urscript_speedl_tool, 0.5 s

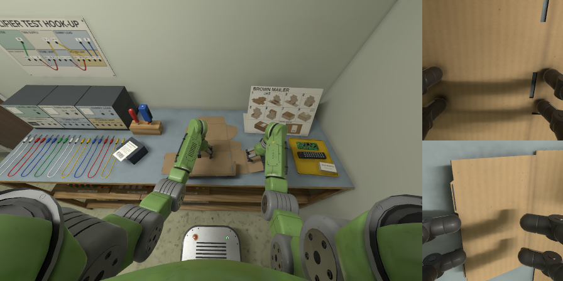R 259 744 403, -10 99 1, -99 -10 -2, 51, tips 18 -35 132, 18 32 130, -18 32 130, -18 -34 132. L -63 761 441, 0 100 1, -100 0 -1, 99, tips 19 58 146, 18 -57 146, -18 -58 146, -18 57 146. Base. Camera 778, 0 81 58, 100 0 0

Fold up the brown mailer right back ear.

speedl(in_tool([0.000, 0.065, -0.058, -0.01, 0.00, -0.01]), a=5) # right
rq_move(188) # right
set_thumb([0.000, 0.005, -0.003]) # right
set_index([0.000, 0.000, 0.000]) # right
set_middle([0.000, 0.000, 0.000]) # right
set_ring([0.000, 0.004, -0.002]) # right
speedl(in_tool([0.001, 0.000, -0.001, 0.00, 0.00, 0.00]), a=5) # left
rq_move(85) # left
set_thumb([0.000, 0.000, 0.000]) # left
set_index([0.000, 0.000, 0.000]) # left
set_middle([0.000, 0.000, 0.000]) # left
set_ring([0.000, 0.001, 0.002]) # left
set_base([0.000, 0.000, 0.000])
